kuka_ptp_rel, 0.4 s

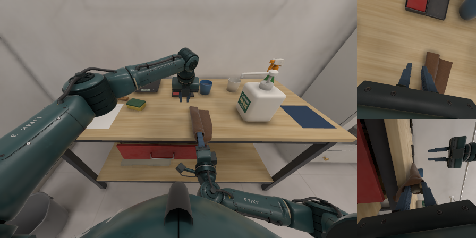R joints 23 33 -77 123 -60 -80 -14, 431 -90 773, 100 -1 1, -1 15 99, 27. L joints 92 -1 -86 53 75 -84 -126, 614 -29 846, 31 1 -95, -1 -100 -1, 24. Torso joints 233. Base. Head 0 42. Camera 113 0 1168, 74 0 -67, 0 -100 0

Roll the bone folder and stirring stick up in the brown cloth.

R: PTP_REL {A1 -1.99, A2 0.30, A3 2.11, A4 0.32, A5 -0.51, A6 1.33, A7 14.36}
R: GRIP(20.9)
L: PTP_REL {A1 -0.08, A2 0.02, A3 -0.04, A4 0.04, A5 -0.04, A6 0.07, A7 0.03}
SET_torso({t1 0.8})
